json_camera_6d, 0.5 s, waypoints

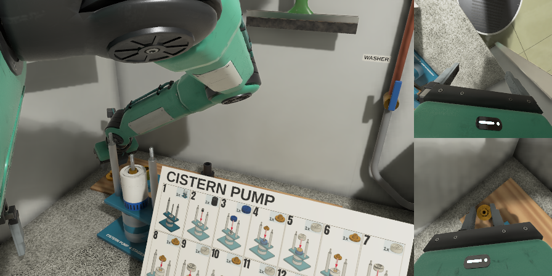R -288 78 1056, -35 51 79, 80 -27 53, 34. L -388 204 602, 0 89 46, -93 16 -32, 110. Base. Camera 1402, 0 -89 -46
{"right": {"position": [-0.288, 0.078, 1.056], "rotation": [-0.486, -0.816, 0.312, 0.801, -0.273, 0.533], "gripper": 0.034}, "left": {"position": [-0.388, 0.204, 0.602], "rotation": [0.362, 0.429, -0.828, -0.932, 0.162, -0.324], "gripper": 0.110}, "base": [0.000, 0.000, 0.000]}

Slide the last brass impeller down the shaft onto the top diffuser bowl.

{"right": {"position": [-0.287, 0.099, 1.065], "rotation": [-0.486, -0.816, 0.312, 0.801, -0.273, 0.533], "gripper": 0.034}, "left": {"position": [-0.388, 0.204, 0.602], "rotation": [0.362, 0.429, -0.827, -0.932, 0.163, -0.324], "gripper": 0.110}, "base": [0.000, 0.000, 0.000]}
